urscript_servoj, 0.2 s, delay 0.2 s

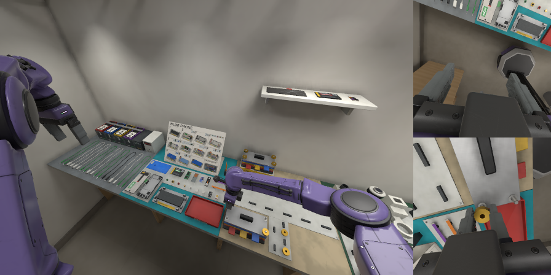R joints 87 15 68 82 -67 -80 -167, 502 -23 88, 0 0 -100, -97 23 0, 27. L joints 153 6 -53 78 47 -98 -25, 416 569 468, 0 0 -100, 0 -100 0, 94. Torso joints 790. Base. Camera 136 18 766, 78 17 -60, 21 -98 0
servoj([1.5232, 0.2649, 1.1867, 1.4327, -1.1680, -1.3885, -2.9086]) # right
rq_move(182) # right
servoj([2.6787, 0.1088, -0.9328, 1.3599, 0.8285, -1.7042, -0.4294]) # left
rq_move(0) # left
set_torso([0.790])
set_base([0.000, 0.000, 0.0000])

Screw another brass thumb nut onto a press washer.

servoj([1.5033, 0.2550, 1.1738, 1.4134, -1.1893, -1.3606, -2.9204]) # right
rq_move(208) # right
servoj([2.6796, 0.1101, -0.9325, 1.3526, 0.8305, -1.7130, -0.4235]) # left
set_torso([0.788])
